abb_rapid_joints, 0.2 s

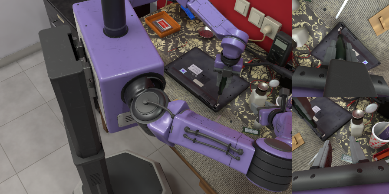R joints 112 57 37 103 4 -35 87, 512 -169 178, 20 79 -58, 97 -24 0, 42. L joints 84 18 84 96 53 100 103, 447 -13 167, -1 0 -100, -82 57 1, 23. Torso joints 785. Base. Camera -107 -685 1096, 21 59 -78, 94 -34 -1
T_ROB_R: MoveAbsJ [111.6,57.4,37.3,102.9,3.6,-35.3,87.2], vmax, fine, tool0;
T_ROB_R: g_MoveTo 41.6;
T_ROB_L: MoveAbsJ [84.2,17.8,84.4,95.6,53.4,100.1,103.0], vmax, fine, tool0;
T_ROB_L: g_MoveTo 23.2;
Set_torso [785.5];
Set_base [0.0,0.0,0.0];

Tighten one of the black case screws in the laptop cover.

T_ROB_R: MoveAbsJ [111.5,57.4,37.3,102.8,3.6,-35.3,87.1], vmax, fine, tool0;
T_ROB_L: MoveAbsJ [83.6,17.8,84.1,95.3,53.0,99.5,103.2], vmax, fine, tool0;
T_ROB_L: g_MoveTo 0.0;
Set_base [0.1,0.0,0.0];
